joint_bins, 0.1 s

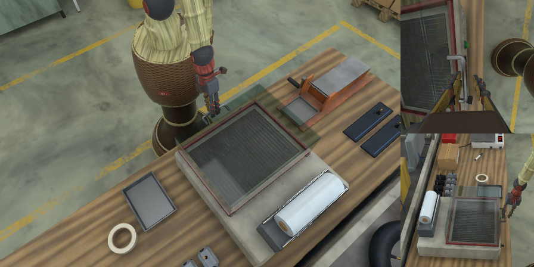R joints -40 -3 43 121 10 6 75, 335 263 177, 15 15 -98, -69 -69 -22, 30. Torso joints 343. Camera 985 345 1084, -50 -11 -86, -15 99 -4

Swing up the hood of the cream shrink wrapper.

128 128 128 128 128 128 128 1 128
